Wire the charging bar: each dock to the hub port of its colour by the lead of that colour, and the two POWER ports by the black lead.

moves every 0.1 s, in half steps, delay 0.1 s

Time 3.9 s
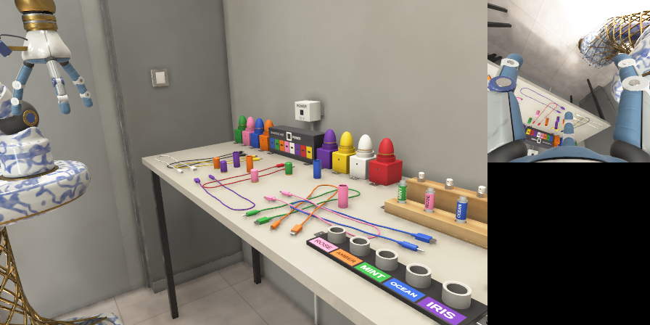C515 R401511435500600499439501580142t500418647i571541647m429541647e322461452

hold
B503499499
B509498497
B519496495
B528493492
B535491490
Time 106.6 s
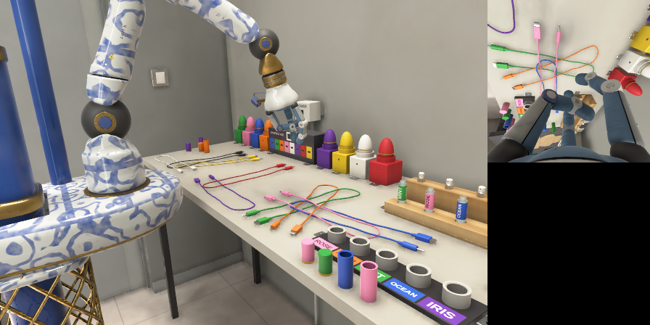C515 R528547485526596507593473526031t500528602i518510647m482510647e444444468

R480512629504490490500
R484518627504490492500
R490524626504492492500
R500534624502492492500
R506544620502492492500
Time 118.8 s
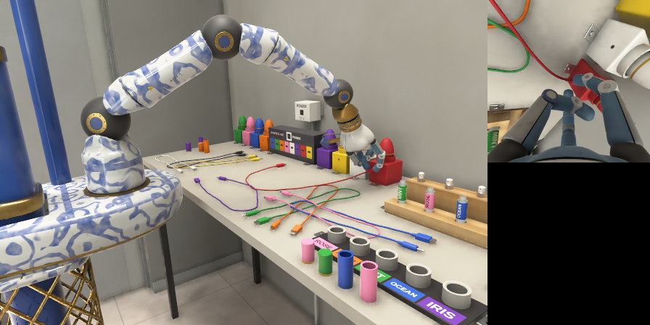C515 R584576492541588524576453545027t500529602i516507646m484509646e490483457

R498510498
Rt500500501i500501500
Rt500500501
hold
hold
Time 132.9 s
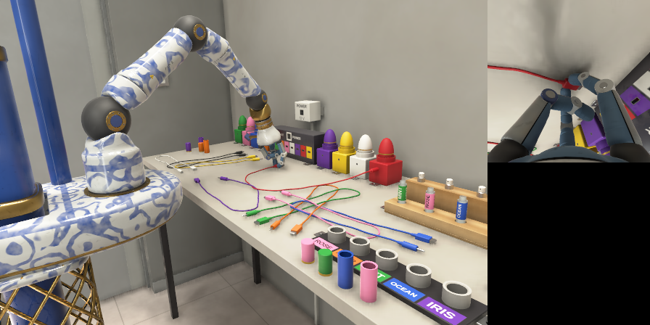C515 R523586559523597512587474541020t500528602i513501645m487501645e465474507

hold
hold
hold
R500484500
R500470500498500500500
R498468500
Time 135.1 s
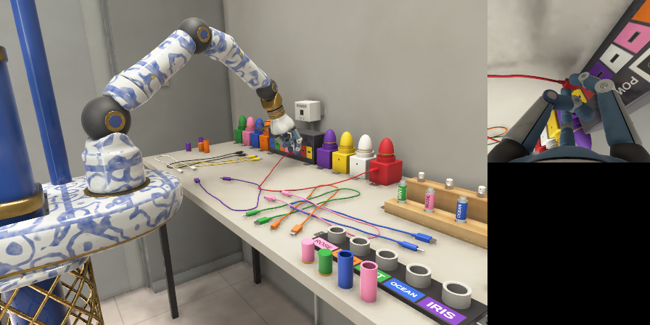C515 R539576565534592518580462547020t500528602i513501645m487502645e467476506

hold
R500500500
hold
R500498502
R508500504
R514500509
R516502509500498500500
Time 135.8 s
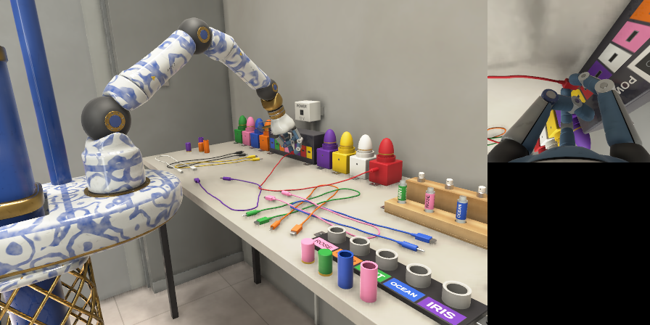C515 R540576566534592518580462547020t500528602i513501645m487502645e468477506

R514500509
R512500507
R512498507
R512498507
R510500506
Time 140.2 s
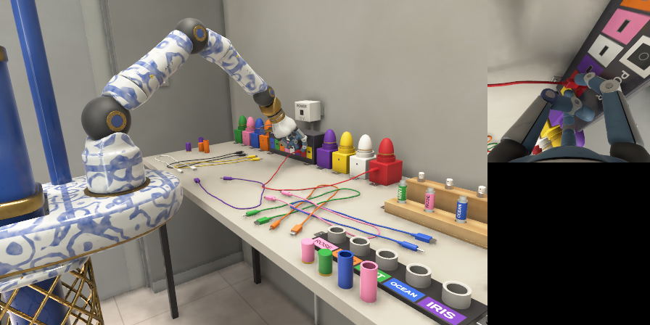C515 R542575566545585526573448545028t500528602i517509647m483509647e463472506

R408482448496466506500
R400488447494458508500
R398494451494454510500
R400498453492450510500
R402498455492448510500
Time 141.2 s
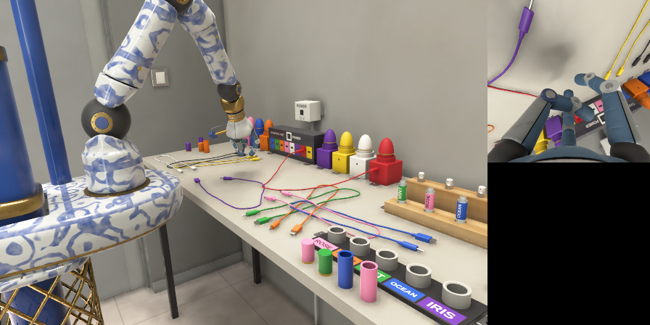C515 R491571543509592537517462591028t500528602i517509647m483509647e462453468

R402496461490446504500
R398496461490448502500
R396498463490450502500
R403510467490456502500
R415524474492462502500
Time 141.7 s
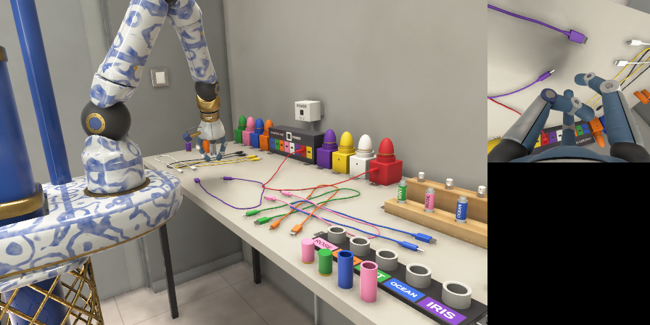C515 R464571532493596528474471592028t500528602i517509647m483509647e457450462

R447534485494474500500
R478538493496486500500
R498524498
R500508500500498502500
R500500500
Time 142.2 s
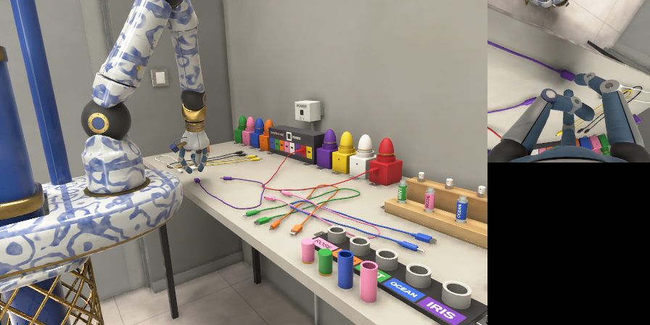C515 R455578529489597523460474588028t500528602i517509647m483509647e459451467

hold
Ri501501500m499501500
hold
hold
hold
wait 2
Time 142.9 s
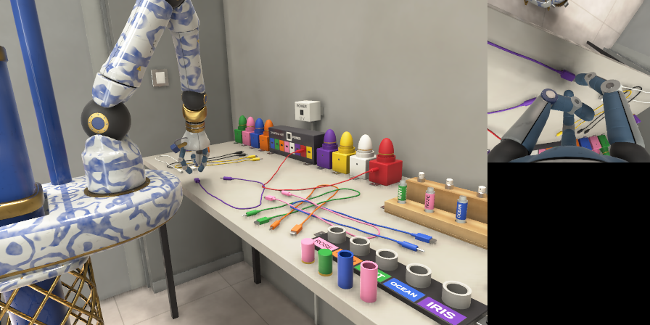C515 R455578529489597523459474588030t500528602i518510647m482510647e459452467

hold
hold
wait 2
R504508496500504500500
R506516494500508498500
R504524496500512498500
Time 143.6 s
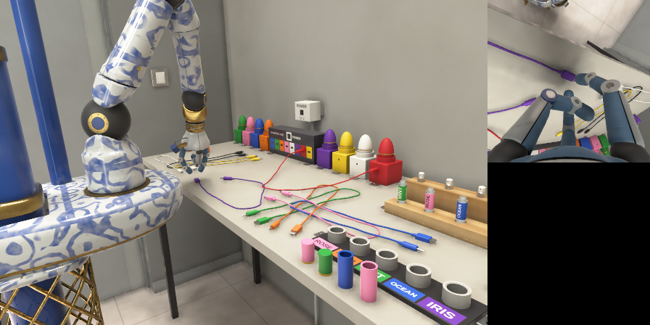C515 R455579528489597524460474588030t500528602i518510647m482510647e459452467

R502526498500512500500
R500524498500508500500
R500520498
R498514498
R500508498
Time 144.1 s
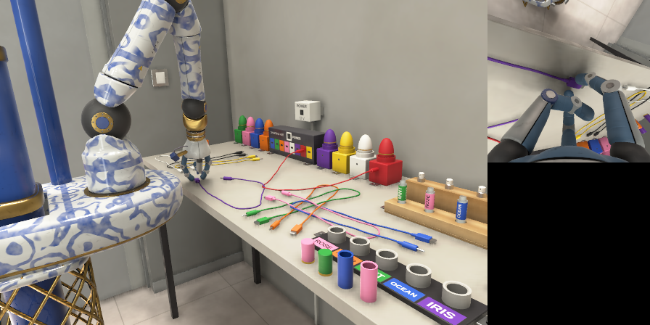C515 R456586528491597525467474591030t500528602i518510647m482510647e460453475

hold
Rm499500500
hold
Ri501499500m498500500
hold
R500498500m498499501
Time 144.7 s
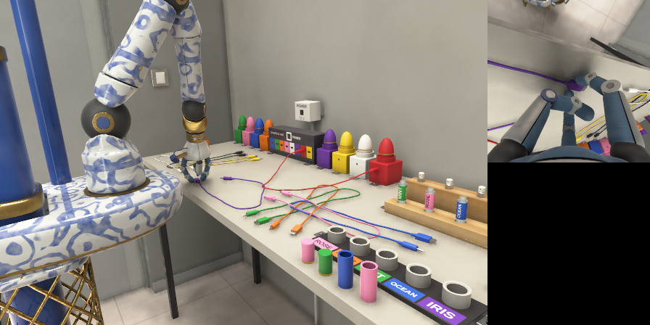C515 R455586528491597525467474591030t500528602i518511646m482511646e460453475

hold
R498498500m500500501
Rm502500500
Ri500501500m503500499
Rm502500499
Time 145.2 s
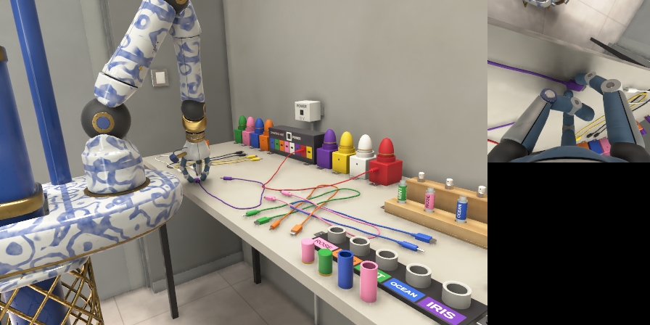C515 R455586528491597524467474591030t500528602i519510646m482510647e460453475

Rm500500499
Rm499500500
hold
R498498500
hold
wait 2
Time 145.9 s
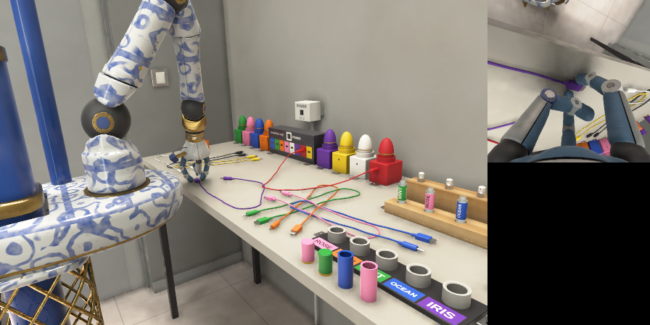C515 R455586528491597524467474591031t500528602i518511646m482510646e459453475

Ri495497500m505497500
hold
Rm504498500
hold
Ri497499500m503499500
Ri495498499m504498499
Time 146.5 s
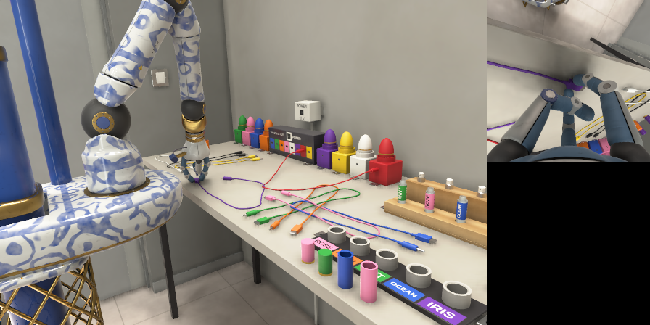C515 R455586528491597525467474591025t500528602i515508647m485508647e459453475

Ri494498499m506498499
Ri493498498m506498498
Ri493498497m507498497
Ri492498496m508498496
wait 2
Ri493497500m507497500
Ri481490487m520490487
hold
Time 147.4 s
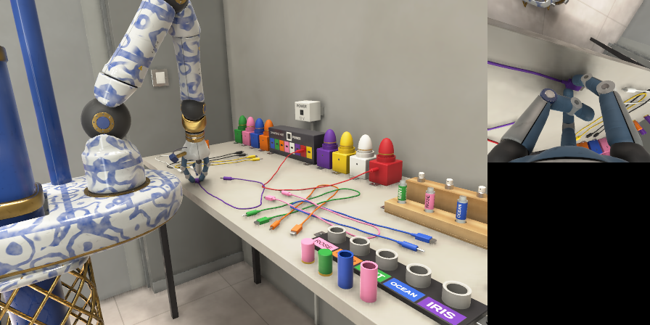C515 R455586528491597525467474591023t500528602i514507647m486507647e459453475

Ri481492486
Ri481499490m518498490
Rm518500491
hold
hold
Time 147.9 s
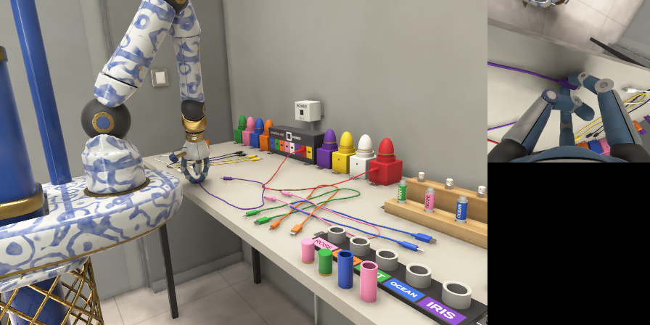C515 R455586528491597525467474591020t500528602i513501644m487500645e459453475

hold
R500484500
R500470500
R500470498
R500478500
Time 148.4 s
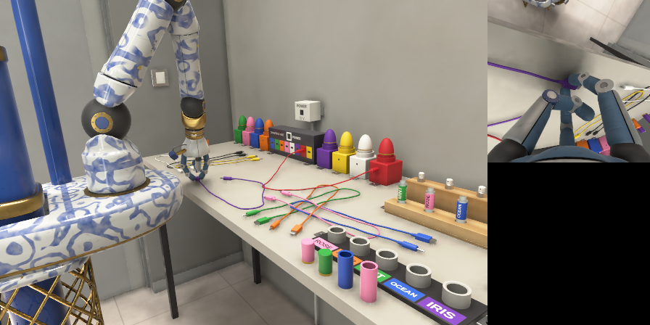C515 R455582528492597524467474591020t500528602i513501644m487501645e457451470

hold
hold
hold
R498478500500502500500
R502458502500506500500
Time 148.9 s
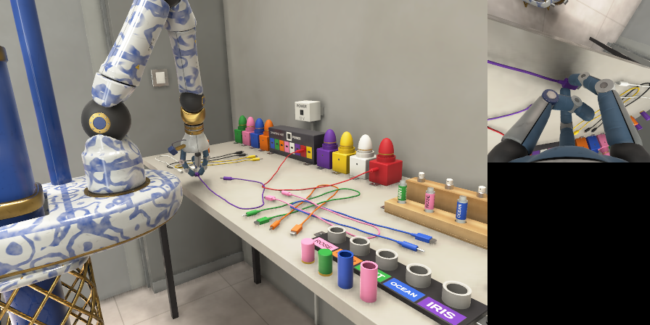C515 R455579528491597524467474591020t500528602i513501644m487501645e456450468

R527454513502518500500
R557464529504528502500
R574480538504536502500
R580494538504538500500
R580500540504542498500
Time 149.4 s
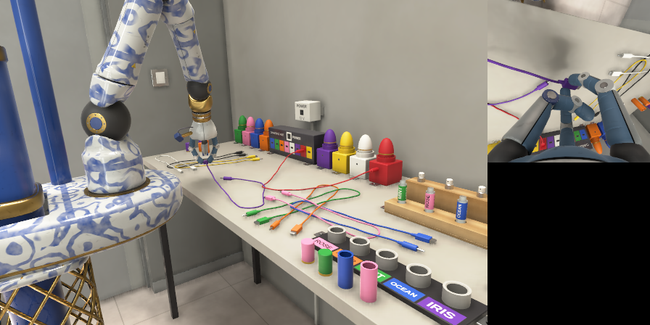C515 R467570534496596528488472595020t500528602i513501644m487501645e456449466

R578502540504542498500
R576504540504544496500
R574506540504544496500
R574506542504546496500
R574506542504546494500
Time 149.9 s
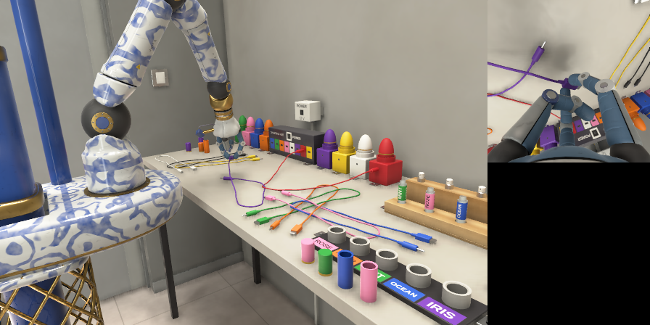C515 R488571545509595530525469591020t500528602i513501644m487501645e459453477

R574506542504546494500
R576506542504544494500
R576506542504544494500
R578506546502544494500
R580506548502542494500
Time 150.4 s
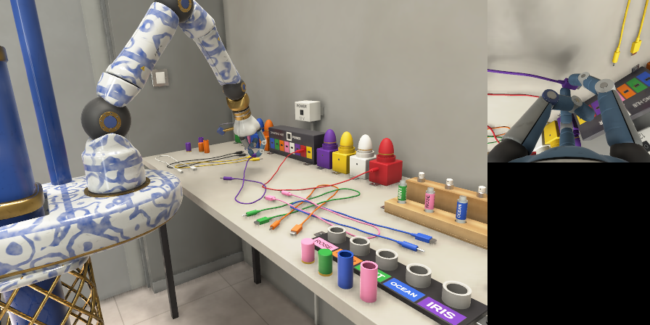C515 R508573556523594527558465573020t500528602i513501644m487501645e460460493

R582508548502540494500
R582508548502536494500
R578508546502532494500
R558506537502520494500
R539506524500510496500
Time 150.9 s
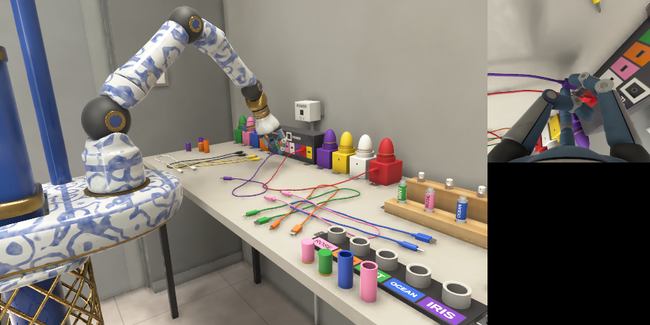C515 R529575568533593519578462550020t500528602i513501644m487501645e464472506

R523504513
R514502509e510512500
R506500504502500498500
R502500500
hold
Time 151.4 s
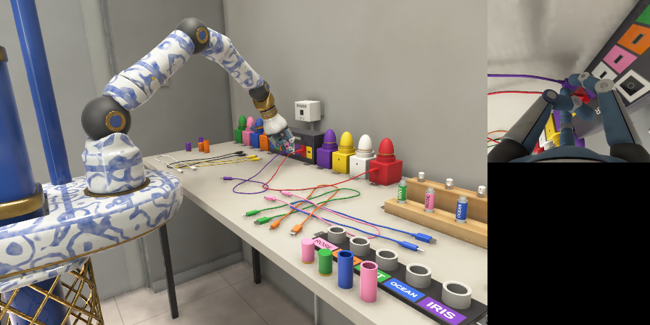C515 R533576570535592518579461548020t500528602i513501644m487501645e466476507

hold
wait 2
R514498511
R527498521
R525502521502498500500
R517500513
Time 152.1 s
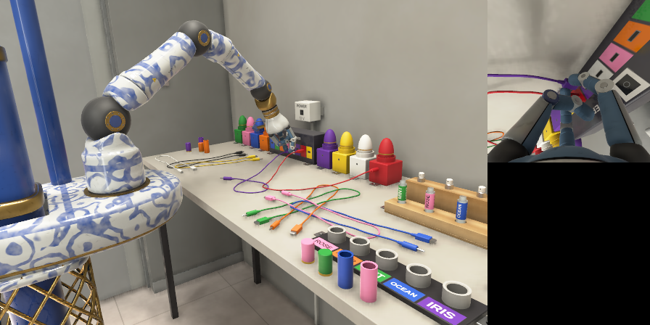C515 R536576573535592518579461548020t500528602i513501644m487501645e467478508

R512498507
R512500507
R512500507
R510498506
R508498504
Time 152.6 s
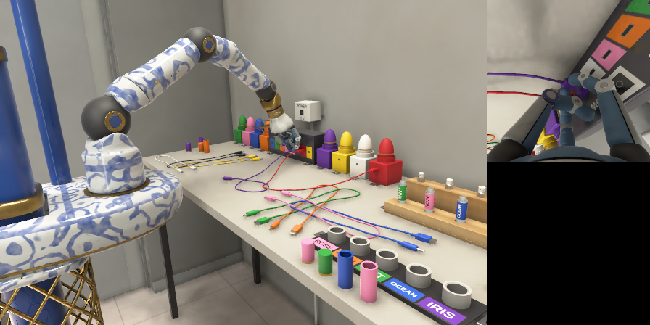C515 R540576575535592519578461548020t500528602i513500644m487500644e470482509

hold
hold
hold
R510502502508500492500
R514504505515500485500
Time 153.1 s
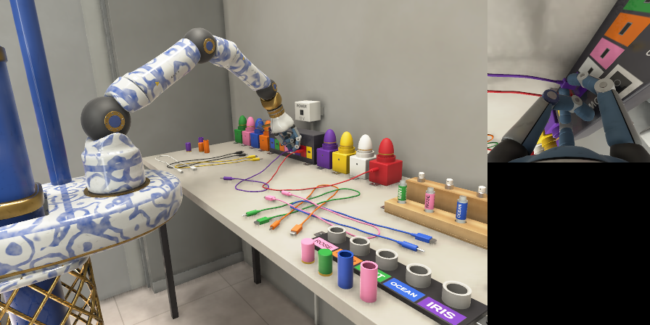C515 R541576576536591521578458547020t500528602i513498643m487498644e470482509

R514502505507500478500
R512500507499500478500
R512500507504500490500
R510500502514500503500
R506500498510500502500
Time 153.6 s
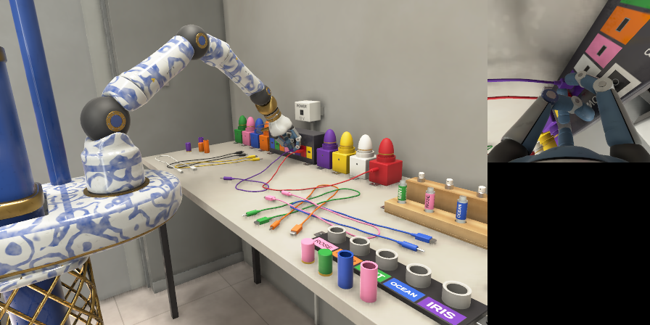C515 R542576576546585526573448545021t500528602i512495642m486496643e465480512

R498500498498500496500
R496500498494500496500
R498498498
R498498498
hold
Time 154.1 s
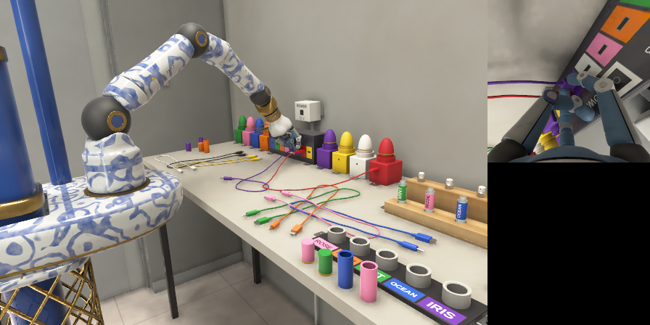C515 R541576576546585526572447545020t500528602i513499644m487500644e465478511

hold
hold
R498500498
R496500496
R496500496
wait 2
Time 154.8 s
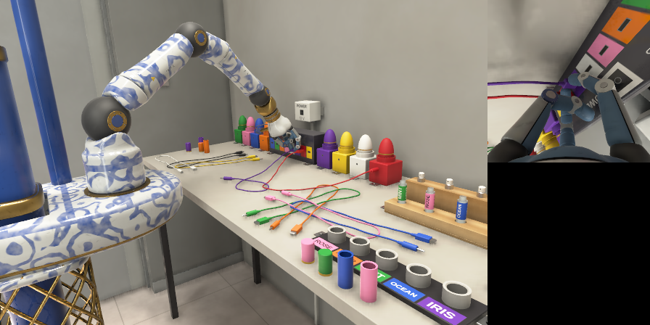C515 R541576575546585526572447545020t500528602i513501644m487502645e464478511

hold
Ri500503498m499502499
Ri511506498m488507499
Ri511506498m489506498
Ri512506497m489506497
Ri504502501m487505500
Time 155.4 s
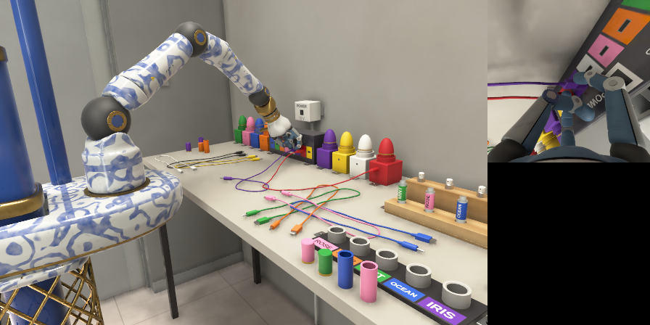C515 R540576575546585526572447545032t500528602i523507642m481507641e464478511

Ri499499502m488504504
Ri496498502m494499505
Ri496498501m505491503
R502504498m508489502
Rm508488501
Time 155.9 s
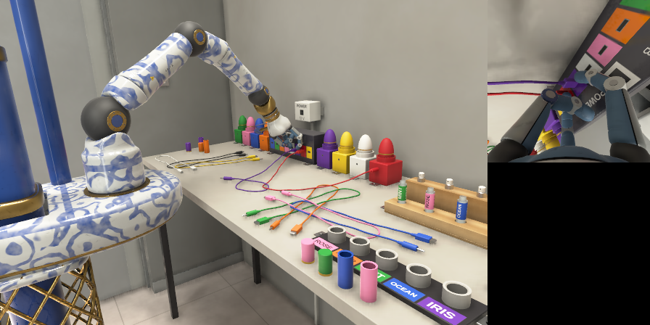C515 R540576575547585526572447545030t500528602i521506644m482505644e464477511

Rm506489501
Rm501496501
Rm495504501
Rm491512500
R498498498m493514499
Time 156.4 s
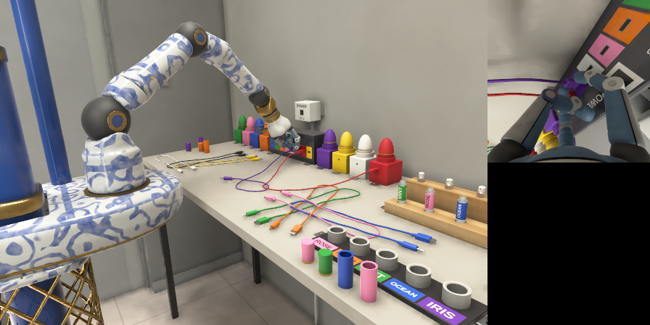C515 R540576575546585526572447545027t500528602i521505644m485501645e464478511

R484492489500494500500m493514498
R465486476500486502500m491512497
R448484459498468504500i499501501m496503501
R436484449498450504500i497502502m502497503
R435490445498438504500i497503502m506494504
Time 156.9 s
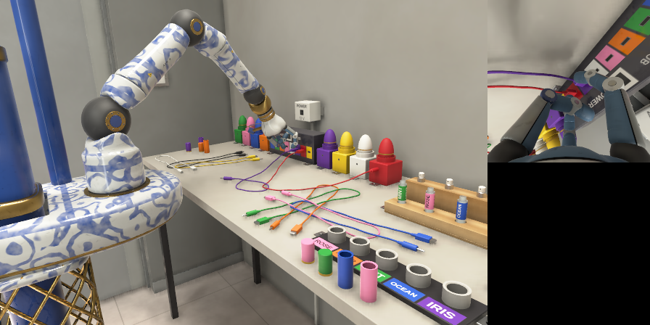C515 R530573568539586534561448560035t500528602i520507645m477514644e465468500

R436496447498434506500i497502501
R442498451498432506500i498502501m504497501
R446498453498430504500
R450496458498432504500
R454496460498432504500m501500500
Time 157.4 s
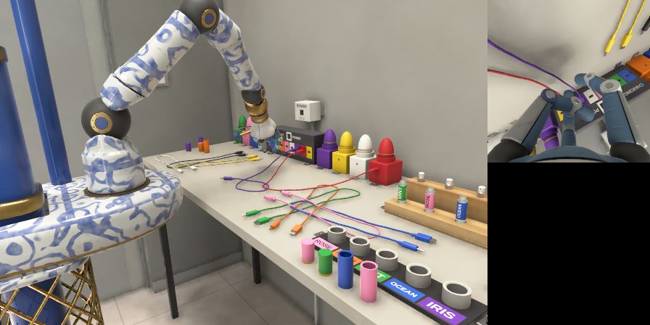C515 R514572555512587547517451586029t500528602i517510647m483509647e479468468

R454498460498430504500
R456498460498430504500
R454496460498430504500
R452496462498430502500
R452498462496430502500
